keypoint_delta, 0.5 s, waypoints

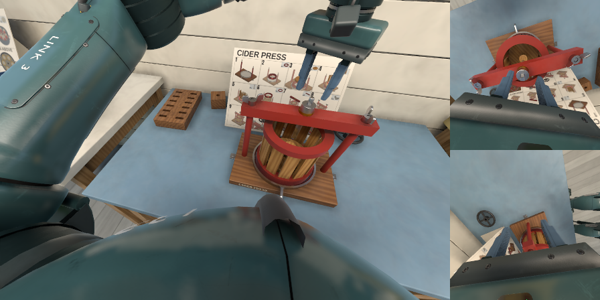R 447 185 234, -1 100 0, -42 0 -91, 64. L 189 188 324, 0 100 1, -72 -1 69, 46. Base. Head 14 51. Camera 1221, 0 77 63, 100 0 0

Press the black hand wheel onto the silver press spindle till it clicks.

R499500500 L384515479501500498501499498 B500500500 E500500
